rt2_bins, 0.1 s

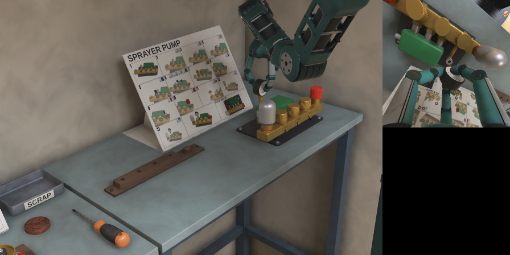R 496 -217 147, 0 3 -100, -6 100 3, 19, tips 0 -16 151, 16 9 152, -16 9 151. Base. Camera -438 897 707, 68 -59 -44, -67 -74 -3

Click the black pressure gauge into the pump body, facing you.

0 128 128 128 128 128 128 248 128 128 128 128 128 128 128 128 127 128 128 128
